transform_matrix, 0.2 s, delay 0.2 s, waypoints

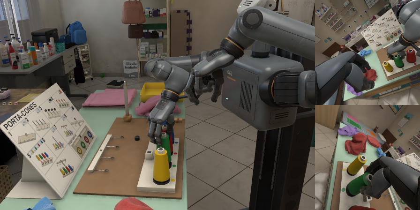R 460 49 139, 3 2 -100, 85 52 4, 35, tips 17 19 123, 26 71 125, 6 70 125, -14 43 57. L 391 218 341, 0 0 -100, -97 24 0, 34, tips 17 -21 124, 26 -72 124, 6 -73 125, -13 -40 66. Camera 749 888 623, -29 -88 -37, -95 32 -3
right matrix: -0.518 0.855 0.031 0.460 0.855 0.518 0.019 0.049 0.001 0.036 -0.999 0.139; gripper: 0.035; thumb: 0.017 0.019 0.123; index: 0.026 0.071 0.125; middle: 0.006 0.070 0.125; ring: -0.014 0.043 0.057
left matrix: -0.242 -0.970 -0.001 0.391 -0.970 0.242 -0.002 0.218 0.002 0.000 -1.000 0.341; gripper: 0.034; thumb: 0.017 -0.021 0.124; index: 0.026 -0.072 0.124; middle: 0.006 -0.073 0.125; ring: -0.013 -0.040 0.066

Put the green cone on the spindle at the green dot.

right matrix: -0.512 0.859 0.019 0.459 0.859 0.512 0.014 0.049 0.002 0.024 -1.000 0.127; gripper: 0.021; thumb: 0.019 0.036 0.119; index: 0.025 0.062 0.123; middle: 0.006 0.061 0.122
left matrix: -0.251 -0.968 -0.002 0.391 -0.968 0.251 0.006 0.218 -0.005 0.004 -1.000 0.341; ring: -0.013 -0.041 0.066
